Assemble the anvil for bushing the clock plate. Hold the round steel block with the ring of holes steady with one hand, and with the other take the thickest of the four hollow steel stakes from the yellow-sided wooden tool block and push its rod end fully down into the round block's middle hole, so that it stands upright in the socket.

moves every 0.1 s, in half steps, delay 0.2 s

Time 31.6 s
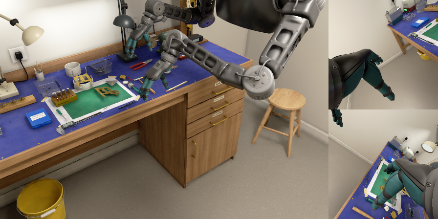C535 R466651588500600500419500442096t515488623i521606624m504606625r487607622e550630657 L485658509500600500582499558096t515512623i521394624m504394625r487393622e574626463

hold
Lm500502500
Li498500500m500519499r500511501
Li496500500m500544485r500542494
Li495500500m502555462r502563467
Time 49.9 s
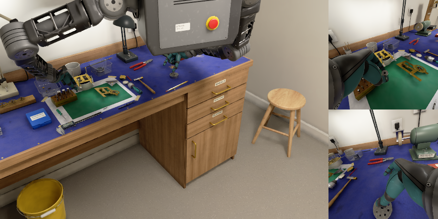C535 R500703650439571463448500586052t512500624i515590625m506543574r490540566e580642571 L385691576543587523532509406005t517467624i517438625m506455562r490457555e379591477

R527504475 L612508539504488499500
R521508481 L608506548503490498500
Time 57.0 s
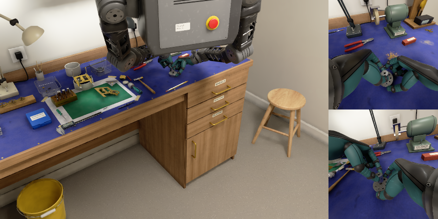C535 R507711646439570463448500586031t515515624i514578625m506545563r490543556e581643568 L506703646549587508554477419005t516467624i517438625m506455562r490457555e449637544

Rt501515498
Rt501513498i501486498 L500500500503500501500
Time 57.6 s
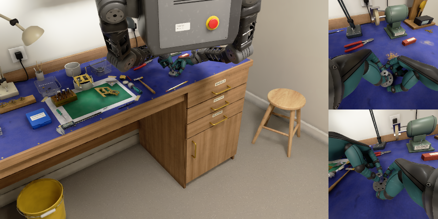C535 R507711646439570463448500586031t515515624i515578626m506545563r490543556e581643568 L506703646547588511554481418005t516467624i517438625m506455562r490457555e448638543

Rt501515498i501484498 L506502494514502507500
Rt501516498 L504502492513500506500
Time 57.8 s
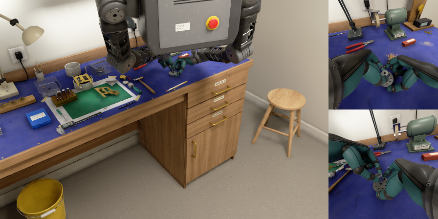C535 R507711646439570463448500586031t515515624i515578625m506545563r490543556e582643568 L506703645545588515555486417005t516467624i517438625m506455562r490457555e448638542

L504500492512500507500
Rt501514498i502486498 L504500495511500505500
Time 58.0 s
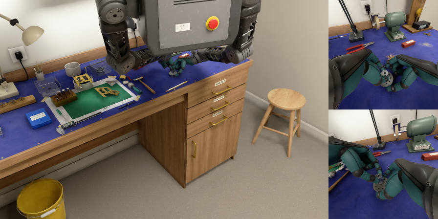C535 R507711646439570463448500586031t515515624i515578625m506545563r490543556e582643568 L506703645543588519554492417005t516467624i517438625m506455562r490457555e448639541

Rt501513498i502487498
Rt500511499i501489499 L502500499501500502500
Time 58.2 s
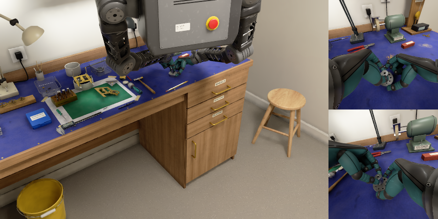C535 R507711646439570463448500586031t515515624i515578625m506545563r490543556e582643568 L506703644541589523555496416005t516467624i517438625m506455562r490457555e448640539

L500500500
Rt501511499 Lt504473489
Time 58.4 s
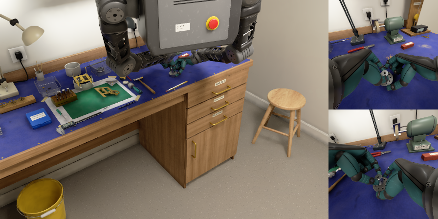C535 R507711646439570463448500586031t515515624i515578626m506545563r490543556e582643568 L506703644540588524555498416005t516467624i517438625m506455562r490457555e448640539

hold
Rt501511499i501490499 L500502500
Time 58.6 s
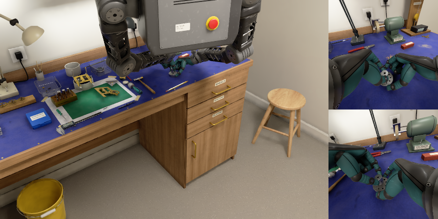C535 R507711646439570463448500586032t515514624i515578626m506545563r490543556e582643568 L506704644540589524555498416005t516467624i517438625m506455562r490457555e448640539

L500504500
Rt500510499i501491499 L500508500
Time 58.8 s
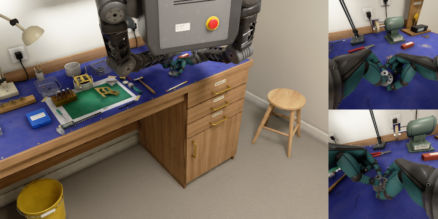C535 R507711646439570463448500586032t515514624i515577626m506545563r490543556e582643568 L506704644540589524555498416005t516467624i517438625m506455562r490457555e448640539

L500510500
L500510500
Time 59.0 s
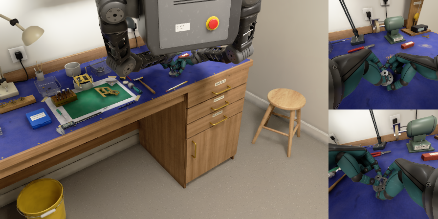C535 R507711646439570463448500586032t515514624i515578626m506545563r490543556e582643568 L506704644540589524555498416005t517467624i517438625m506455562r490457555e449640539

Rt501511499i501490499 L500508500
Ri501490498
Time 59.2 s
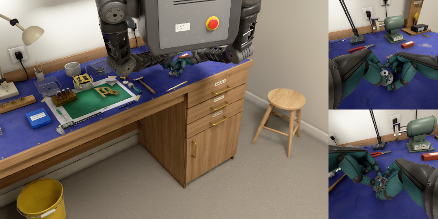C535 R507711646439570463448500586032t515514624i515578626m506545563r490543556e582643568 L506705644540589524555498416005t517467624i517438625m506455562r490457555e449640539

hold
L499504498
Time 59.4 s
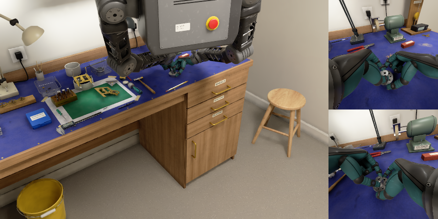C535 R507711646439570463448500586032t515514624i515578626m506545563r490543556e582643568 L507706644540589524555498416005t517467624i517438625m506455562r490457555e449640539

Rt501514498i501487498
Rt501517497i502484497
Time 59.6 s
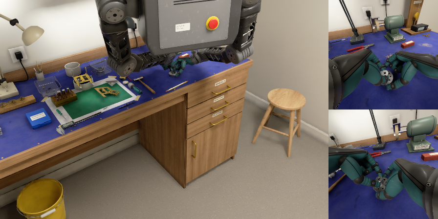C535 R507711646439570463448500586032t515514624i515578625m506545563r490543556e582643568 L507706644540589524555498416005t517467624i517438625m506455562r490457555e449640539

Rt501518497i502483497
L499500498
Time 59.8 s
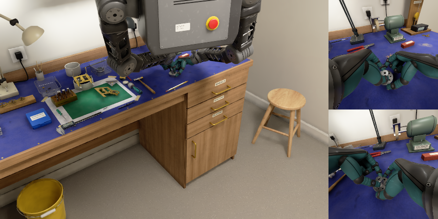C535 R507711646439570463448500586031t515515624i515577625m506545563r490543556e582643568 L506706644540589524555498416005t517467624i517438625m506455562r490457555e449640539

Rt500510499i500491499 Lt501485495i502516494
Rt500501500i500499500 Lt500499500i500502500
Rt500498500i500502500 Lt500502500i500498500
Rt500496500i500504500 Lt500504500i500496500
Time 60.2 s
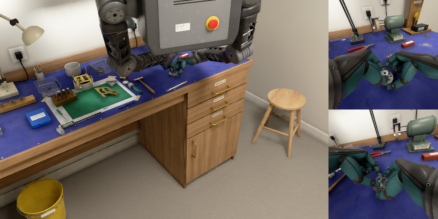C535 R507711646439570463448500586032t515515624i515578625m506545563r490543556e582643568 L506706644540589524555498416006t517467624i517437625m506455562r490457555e449640539

Rt500492500i500509500m500499502r500499502 Lt500508500i500494500m500501502r500501502
Rm500499506r500499505 Lt499507500i499493500m500501506r500502506
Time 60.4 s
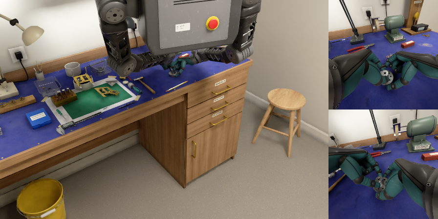C535 R507711646439570463448500586034t515513624i515579625m506545563r490543556e582643568 L506706644540589524555498416009t517469624i517435625m506455562r490457555e449640539

Rt500496500r500499505 Li499497500m500500507r500503507
Ri500501500m500500506r500499505 Lt499501500i499500500m500500506r500502506
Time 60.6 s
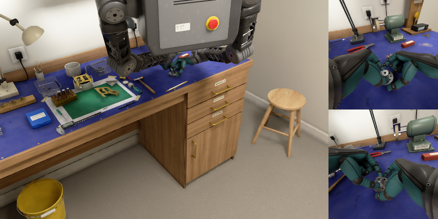C535 R507711646439570463448500586041t515508625i515585625m506544564r490542557e582643568 L506706644540589524555498416015t517474624i516432625m506456564r490457557e449640539

R504496502m500500505r500499505 L497494499t499500500m500500506r500501505
R512486507m500500504r500499504 L492482496m500501504
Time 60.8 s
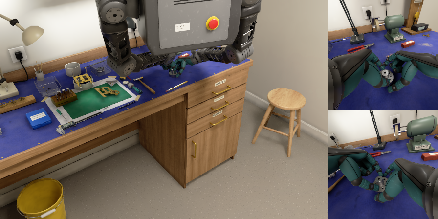C535 R507711646439570463448500586045t515506624i515588625m506544569r490542561e582643568 L506706644540589524555498416018t516476624i516429625m506456569r490460562e449640539

R519476511m500500503r500499503 L486472490m500500502
R525470510 L486468483m500500501
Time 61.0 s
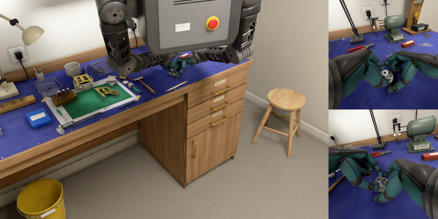C535 R507711646439570463448500586045t515506624i515587625m506543572r490541564e582643568 L506705644540589524555498416018t516476624i515430625m506457572r490460565e448640539

R532468505t500489500i500511500 L489470472t500511500i500489500
R542464501t500488500i500512500 L500472457t500514500i500486500e469508470
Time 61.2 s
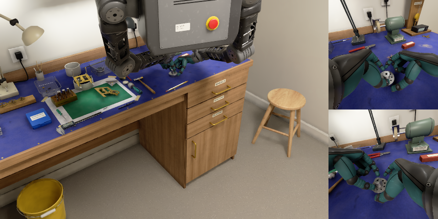C535 R509708647439570463448500586044t515506624i515587625m506543574r490540565e585643568 L505702643540589524555498416018t516476624i515430625m506457573r490460566e445641537

R551460498 L508474442
R561452494 L513470432
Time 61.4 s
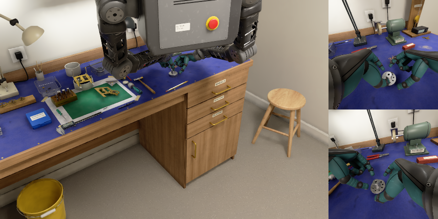C535 R513705648439571463448500586054t515500625i515594626m506543574r490540566e588642567 L504699640540589524555498417026t515482625i515424626m506457574r490460566e442642534

R562454493 L514474431
R549464494 L511478445
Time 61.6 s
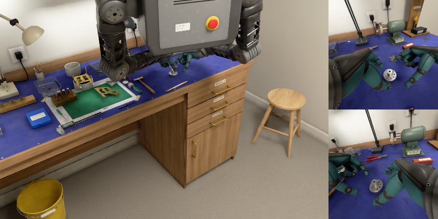C535 R518700648439571463448500586062t515494624i515599625m506543574r490540566e594642565 L504696634540589524555498417037t515489624i515417625m506457574r490460566e440643529

R529478497 L507486467
R512488500 L502494484
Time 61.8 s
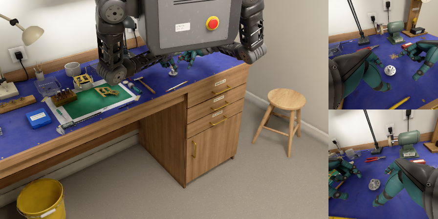C535 R525696647439571463448500586063t515494624i515599625m506543574r490540566e598641563 L506693627540589524555498417038t515490624i515416625m506457574r490460566e439645525

hold
R500500500
